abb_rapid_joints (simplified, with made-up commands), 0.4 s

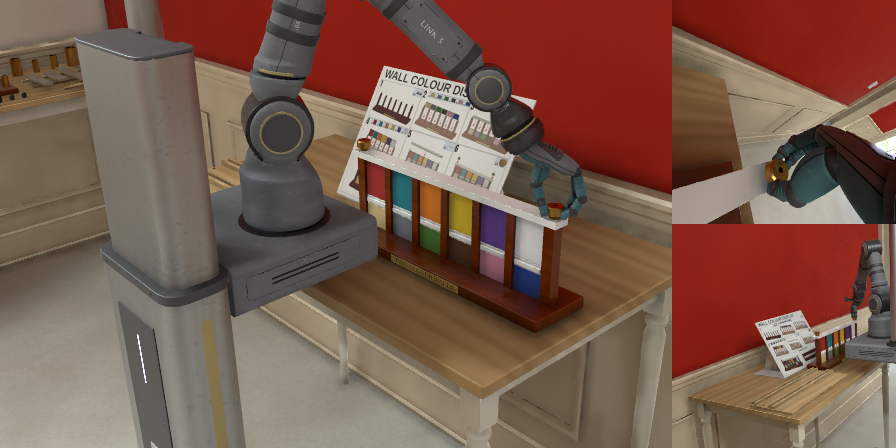R joints 28 10 -22 126 -5 9 12, 336 -319 968, 0 1 -100, 56 -83 -1, 17, tips 10 25 104, 21 55 105, 6 54 105. Torso joints 577. Base. Camera -606 -1000 1461, 56 72 -41, 78 -63 -5
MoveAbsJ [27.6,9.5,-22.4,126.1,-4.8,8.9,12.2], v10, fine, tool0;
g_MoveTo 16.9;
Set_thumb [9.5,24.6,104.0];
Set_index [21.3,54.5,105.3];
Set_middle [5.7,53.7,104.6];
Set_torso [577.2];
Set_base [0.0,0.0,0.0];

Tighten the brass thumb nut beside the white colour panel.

MoveAbsJ [-6.8,16.8,-52.4,123.7,-27.6,16.9,60.6], v400, fine, tool0;
g_MoveTo 1.8;
Set_thumb [19.6,55.5,89.0];
Set_index [17.8,37.6,99.2];
Set_middle [4.4,41.2,98.4];
Set_base [0.1,0.0,0.0];
